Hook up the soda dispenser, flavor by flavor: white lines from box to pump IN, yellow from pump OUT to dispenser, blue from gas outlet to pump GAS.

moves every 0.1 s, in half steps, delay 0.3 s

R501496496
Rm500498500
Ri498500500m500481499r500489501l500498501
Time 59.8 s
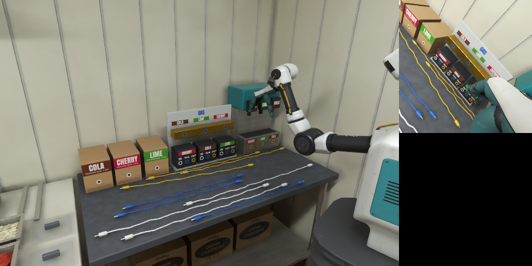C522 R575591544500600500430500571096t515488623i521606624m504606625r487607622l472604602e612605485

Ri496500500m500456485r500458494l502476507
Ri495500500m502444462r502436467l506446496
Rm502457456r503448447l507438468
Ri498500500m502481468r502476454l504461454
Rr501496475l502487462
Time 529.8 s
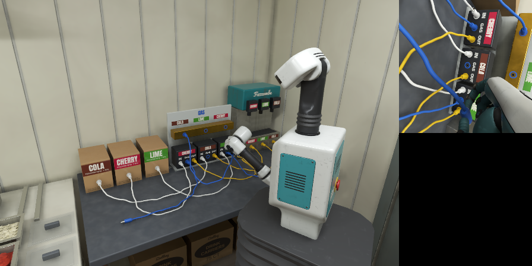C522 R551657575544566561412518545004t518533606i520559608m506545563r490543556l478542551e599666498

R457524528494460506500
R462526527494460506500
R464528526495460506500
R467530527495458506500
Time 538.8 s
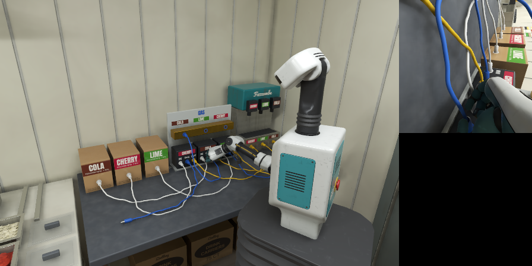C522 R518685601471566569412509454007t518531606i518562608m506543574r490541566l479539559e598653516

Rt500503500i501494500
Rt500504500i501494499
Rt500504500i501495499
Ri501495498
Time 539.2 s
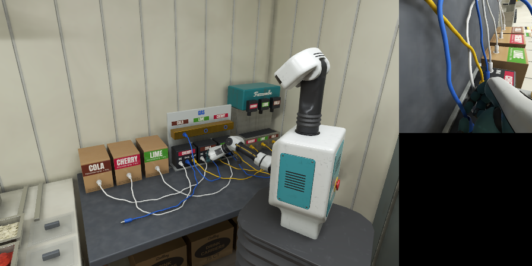C522 R518685601471566569412509454001t518533606i519556608m506543574r490541566l479539559e598653516

Rt500499500i501494498
Rt501506496i501493495m500500499r500500499
Rt501513492i502488491m500500497r500500497l500500498
Rt502519489i503484487
Rm500500497r500500497l501500497
Rm500500497r500500497
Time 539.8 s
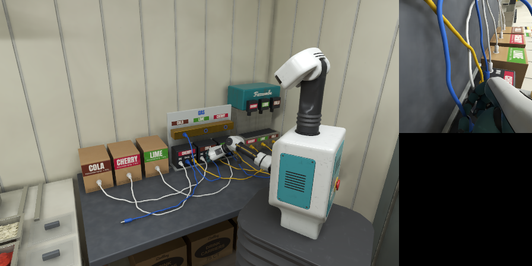C522 R518685601471566569412509454000t518534606i520551608m506543574r490541566l479539559e598653516

Rm500500497l501501498
Rm500500497r500500497l500500498
Rm500500497l500500498
Rm500500497r500500497l500500498
Rm500500497l500501498
R503494495m500500497r500501497l500501498
hold
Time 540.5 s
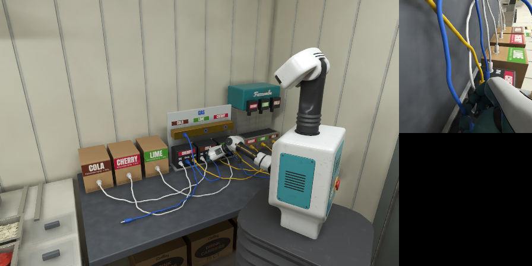C522 R518685601471566569412509454000t518537606i519551607m506543567r490540560l479540554e598653516

R503496495m500501498l500501499
Rr500501499l500501499
hold
Rm500501499r499501499
R499494498r499501499
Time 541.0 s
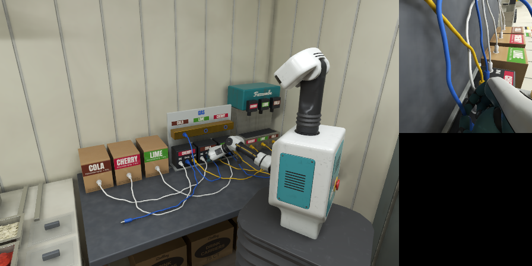C522 R518685601471566569412509454000t518537606i519551607m506544563r490541557l478541552e598653516

R497494503
R494494508
R493494511r500501500
R493494513
R492492513
R492494513i503485490
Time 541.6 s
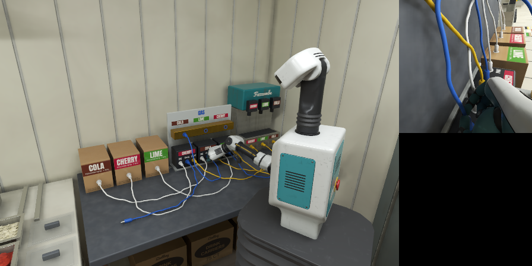C522 R517685602471567569412509454000t518537605i519551607m506545562r490542556l478542551e597652517

Rt501516492
hold
hold
R492492515
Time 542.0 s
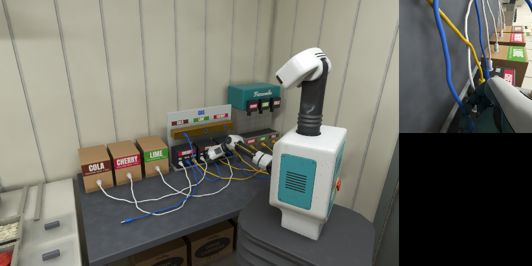C522 R517684603471567569412509454000t518537605i520551606m506545562r490543556l478542551e595651518

R491492518
R488492516503500501500
hold
R493494511
R493496511
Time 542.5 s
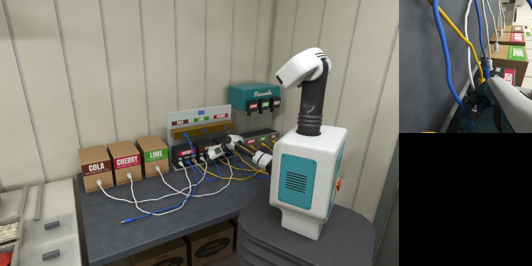C522 R517684604471567569412509454000t518537605i520551607m506545562r490543556l478542551e594651518

hold
R495498512
R495496512
hold
R496494514
hold
R495494512
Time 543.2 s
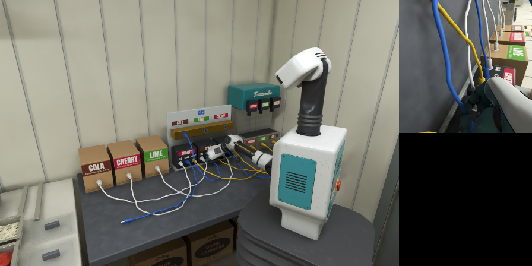C522 R516684604471566569412509454000t518537605i520551607m506545562r490543556l478542551e594651518

hold
R493494511
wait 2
R497494505
R501494497
Rt501510495i502492494m500499503r500499502l500499501
Rt500500499i500504499m500498507r500498506l501499503
Rt499492501i498514500m500499509r500498505l501497506
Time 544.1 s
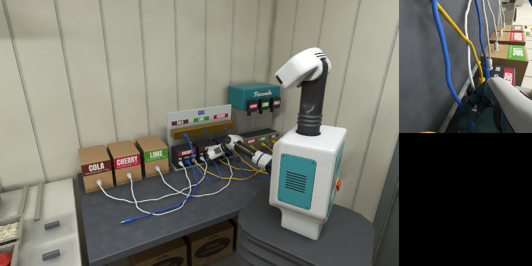C522 R516684604471566569412509454000t518537605i520551607m506545562r490543556l478542551e594651518

R499494498t499490502i498515501m500500506r500498507l501498507
Rt499490503i498513501m500500503r500499505
Rt500495501i499507501m500500502
Rt500499500i499505501m500500502r500500502l500500501
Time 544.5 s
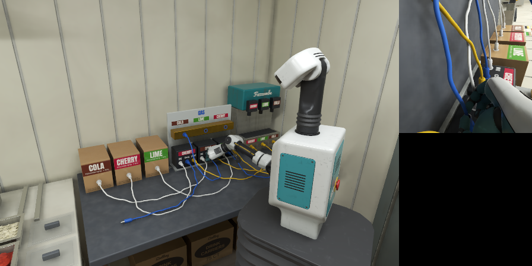C522 R517684604471566569412509454003t518534605i519559607m506543570r490541561l479539555e595652518

R500492494m500500503
R504476486
R507452477t500501500
R504424473501498502500
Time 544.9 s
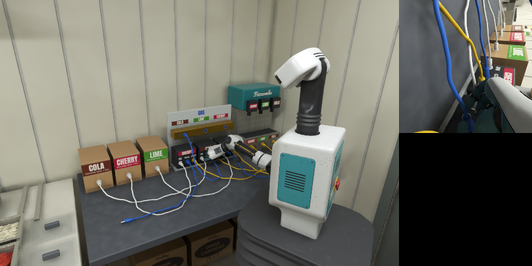C522 R517684604471566569412509454013t517527606i517566607m506544573r490540566l479539559e595651518

R493402473501494504500i500498500
R483390472502488506500i501497500
R477388467502486508500
R475394455498482507500i500498500
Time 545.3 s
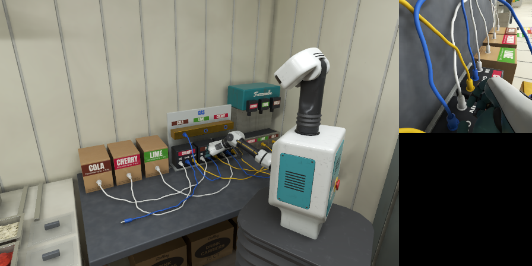C522 R517674600469566569412508453014t517528606i517569608m506543574r490540566l478539559e599652518

R479400442495480504500
R485422421491476499500
R492446404488474495500
R497474392483472493500
